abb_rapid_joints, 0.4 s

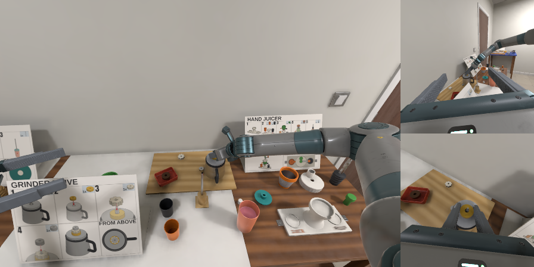R joints 75 59 -98 111 -149 48 68, 701 -321 136, 69 11 -72, 15 -99 0, 40. L joints 26 23 17 117 -77 90 -29, 541 197 401, 24 -97 -9, -97 -25 7, 128. Torso joints 867. Base. Camera 138 -32 727, 75 -28 -59, -35 -94 0
T_ROB_R: MoveAbsJ [74.6,58.9,-98.5,110.6,-148.5,47.5,68.4], vmax, fine, tool0;
T_ROB_R: g_MoveTo 40.0;
T_ROB_L: MoveAbsJ [25.6,22.7,16.6,117.3,-76.9,90.1,-28.9], vmax, fine, tool0;
T_ROB_L: g_MoveTo 128.0;
Set_torso [866.7];
Set_base [0.0,0.0,0.0];

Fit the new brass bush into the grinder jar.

T_ROB_R: MoveAbsJ [73.8,58.7,-98.3,109.9,-149.1,46.8,68.6], vmax, fine, tool0;
T_ROB_R: g_MoveTo 0.1;
T_ROB_L: MoveAbsJ [25.6,22.7,16.5,117.2,-77.0,90.1,-28.9], vmax, fine, tool0;
Set_base [0.1,0.2,0.0];
